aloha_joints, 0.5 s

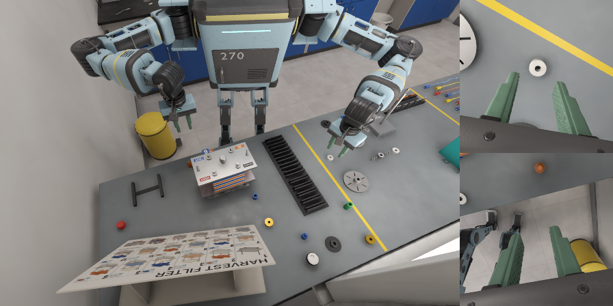R joints 108 55 -87 125 89 -92 50, 399 -230 159, 1 0 -100, 33 -94 0, 32. L joints 84 65 -75 111 76 -85 -9, 437 346 56, 0 1 -100, -81 -58 -1, 40. Torso joints 451. Base. Camera 916 -37 726, -57 -3 -82, -1 100 -4
[1.466, 1.133, -1.306, 1.940, 1.319, -1.486, -0.156, 0.37, 1.892, 0.961, -1.511, 2.181, 1.551, -1.602, 0.879, 0.29, 0.451, 0.000, 0.000, 0.000]

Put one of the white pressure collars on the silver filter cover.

[1.419, 1.104, -1.325, 1.907, 1.272, -1.437, -0.154, 0.37, 1.892, 0.960, -1.511, 2.181, 1.550, -1.602, 0.879, 0.29, 0.451, 0.000, 0.000, 0.000]
